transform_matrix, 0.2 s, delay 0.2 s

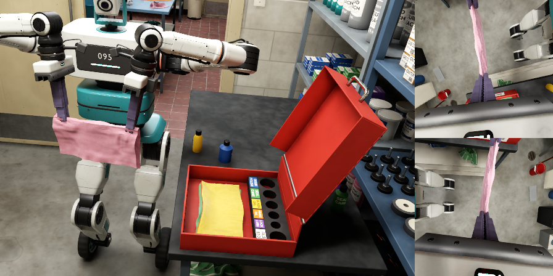R 414 -36 247, 15 13 -98, 99 -6 14, 2. L 427 166 247, 13 -16 -98, -99 6 -14, 2. Base. Camera 1330 431 780, -86 -4 -51, -10 99 9
right matrix: 0.045 0.988 0.151 0.414 0.990 -0.064 0.128 -0.036 0.136 0.143 -0.980 0.247; gripper: 0.002
left matrix: -0.085 -0.988 0.130 0.427 -0.985 0.064 -0.158 0.166 0.148 -0.142 -0.979 0.247; gripper: 0.002
base: 0.000 0.000 0.000

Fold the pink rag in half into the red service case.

right matrix: 0.046 0.988 0.149 0.414 0.990 -0.065 0.127 -0.036 0.135 0.142 -0.981 0.247; gripper: 0.001
left matrix: -0.085 -0.988 0.129 0.428 -0.985 0.065 -0.157 0.167 0.147 -0.140 -0.979 0.247
base: 0.103 0.001 0.015
